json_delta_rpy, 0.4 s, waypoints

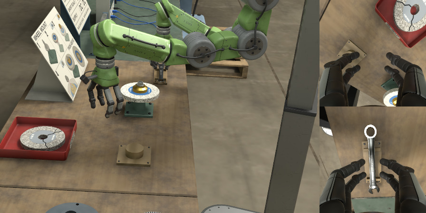R 494 -189 67, 0 0 -100, 96 27 0, 33, tips 18 -25 146, 18 24 146, -18 25 147, -18 -25 146. L 497 442 152, 0 0 -100, 85 -52 0, 61, tips 19 39 146, 18 -39 146, -18 -39 146, -18 39 146. Base. Camera -59 1766 895, 24 -86 -45, -95 -30 6

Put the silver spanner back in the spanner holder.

{"right": {"position": {"x": 0.8, "y": 0.5, "z": 57.0}, "rotation": {"roll": 0.2, "pitch": 0.2, "yaw": 0.0}, "thumb": {"thumb_x": 0.0, "thumb_y": 0.0, "thumb_z": -0.3}, "index": {"index_x": 0.0, "index_y": -0.5, "index_z": -0.5}, "middle": {"middle_x": 0.0, "middle_y": -0.1, "middle_z": 0.2}, "ring": {"ring_x": 0.0, "ring_y": -0.1, "ring_z": -0.2}}, "left": {"position": {"x": -0.4, "y": 0.1, "z": -0.4}, "rotation": {"roll": 0.1, "pitch": 0.3, "yaw": 0.0}, "thumb": {"thumb_x": 0.0, "thumb_y": 0.2, "thumb_z": 0.0}, "index": {"index_x": 0.0, "index_y": -0.3, "index_z": 0.0}, "middle": {"middle_x": 0.0, "middle_y": 0.7, "middle_z": 0.0}, "ring": {"ring_x": 0.0, "ring_y": 0.3, "ring_z": 0.0}}, "base": {"forward": -0.2, "left": -0.2, "turn_left": 0.0}}
